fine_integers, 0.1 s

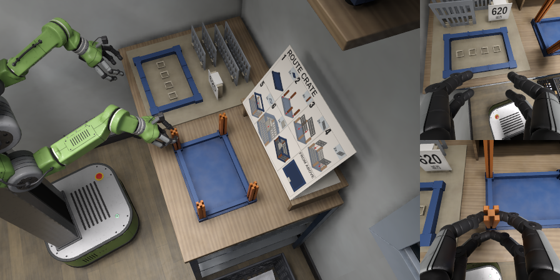R 497 -207 121, 60 -11 -79, -18 -98 0, 16, tips 19 -13 145, 18 18 146, -18 5 142, -18 -5 142. L 441 116 204, 53 -19 -83, -34 -94 0, 59, tips 18 37 147, 18 -37 147, -18 -37 147, -18 37 147. Base. Camera 328 -838 1268, 22 42 -88, 87 -49 -2
49678,-20666,12104,29038,-2634,9956,1553,1855,-1313,14528,1842,1840,14575,-1842,497,14240,-1842,-453,14236,44082,11588,20377,28650,-5016,8869,5860,1842,3734,14662,1842,-3725,14672,-1842,-3727,14672,-1842,3740,14673,0,0,0

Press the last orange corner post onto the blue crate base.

49419,-20720,11872,29243,-2624,9425,91,1820,1593,12878,1842,-2543,11878,-1842,-2545,12105,-1842,2578,12101,44351,11506,20309,28659,-5018,8844,5896,1842,3684,14700,1842,-3751,14675,-1842,-3750,14675,-1842,3765,14676,6,-3,1
